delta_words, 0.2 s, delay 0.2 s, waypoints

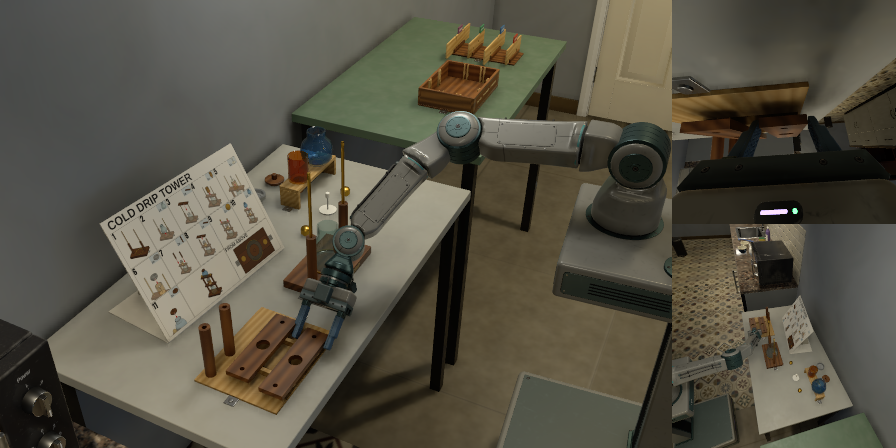R -64 1137 1225, -36 62 -70, 89 0 -46, 67. Base. Camera 1167, -1 56 83, 100 1 0

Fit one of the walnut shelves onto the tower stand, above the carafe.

R up 1 tipaway 0 close 23 B500500500
